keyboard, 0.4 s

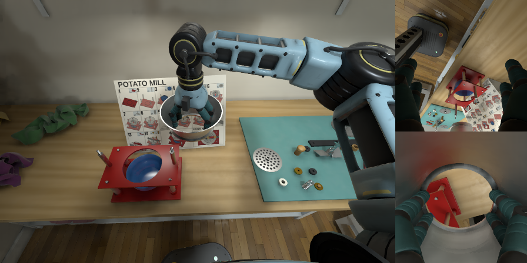R -15 341 331, 1 100 1, 96 -1 -27, 79, tips 18 -50 133, 19 45 133, -19 45 133, -19 -50 133. L -497 250 37, 20 97 12, -51 0 86, 112, tips 19 66 131, 19 -66 131, -19 -66 131, -19 66 131. Base. Camera 1411, 0 76 65, 100 0 0

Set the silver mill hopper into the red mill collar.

R> a95 r16 s47 q15 z33 ring 0 -1 0
